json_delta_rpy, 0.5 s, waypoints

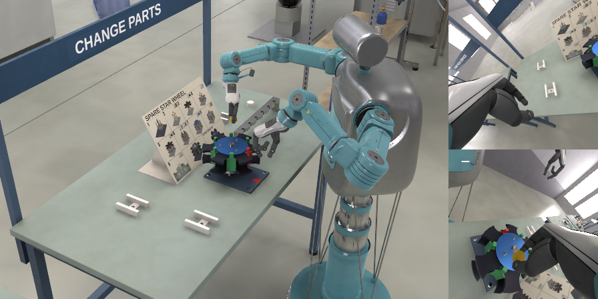R 493 -150 223, 0 0 -100, 3 100 0, 10, tips 15 30 124, 15 66 125, 6 45 62. L 402 300 347, 0 0 -100, -100 0 0, 6, tips 15 -32 124, 16 -62 125, 6 -44 74. Base. Camera 541 1841 1348, -1 -84 -54, -100 0 1

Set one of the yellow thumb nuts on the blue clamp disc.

{"right": {"position": {"x": -13.1, "y": 31.2, "z": -46.8}, "rotation": {"roll": 0.0, "pitch": -0.1, "yaw": 1.3}, "grip": 0.00, "thumb": {"thumb_x": 2.2, "thumb_y": 22.8, "thumb_z": -7.8}, "index": {"index_x": 3.4, "index_y": -21.8, "index_z": -7.2}, "middle": {"middle_x": 0.0, "middle_y": 0.0, "middle_z": -0.1}}, "left": {"position": {"x": -0.7, "y": -0.4, "z": 0.1}, "thumb": {"thumb_x": 0.2, "thumb_y": -0.4, "thumb_z": 0.0}, "index": {"index_x": -0.1, "index_y": 0.0, "index_z": 0.0}, "middle": {"middle_x": 0.1, "middle_y": -0.1, "middle_z": -0.5}}, "base": {"forward": 0.0, "left": -0.1, "turn_left": 0.0}}
